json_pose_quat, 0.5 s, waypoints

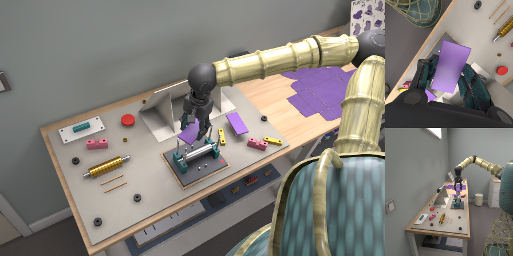R 584 -255 260, 0 0 -100, 97 24 0, 55. Base. Camera 130 248 1097, 43 -46 -78, -65 -76 10
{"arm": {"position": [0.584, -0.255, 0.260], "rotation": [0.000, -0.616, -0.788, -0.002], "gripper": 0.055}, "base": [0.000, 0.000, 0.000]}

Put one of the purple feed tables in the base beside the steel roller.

{"arm": {"position": [0.536, -0.287, 0.181], "rotation": [-0.001, -0.726, -0.688, -0.001], "gripper": 0.044}, "base": [0.000, 0.000, 0.001]}
